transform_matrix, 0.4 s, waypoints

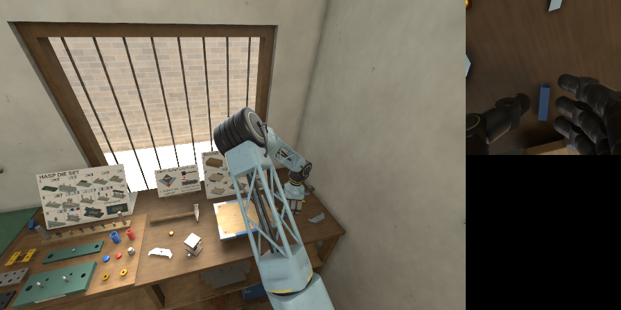R 610 -256 92, -1 1 -100, -95 32 1, 30, tips 0 -28 176, 30 26 178, 0 25 178, -30 26 178. Base. Head -12 33. Camera 27 184 870, 82 -18 -55, -21 -98 0
matrix: -0.321 -0.947 -0.007 0.610 -0.947 0.321 0.007 -0.256 -0.005 0.009 -1.000 0.092; gripper: 0.030; thumb: 0.000 -0.028 0.176; index: 0.030 0.026 0.178; middle: 0.000 0.025 0.178; ring: -0.030 0.026 0.178
base: 0.000 0.000 0.000
head: -0.212 0.584

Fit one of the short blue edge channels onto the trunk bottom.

matrix: -0.346 -0.938 -0.007 0.609 -0.938 0.346 -0.002 -0.258 0.005 0.006 -1.000 0.064; index: 0.030 0.025 0.178; middle: 0.000 0.024 0.178
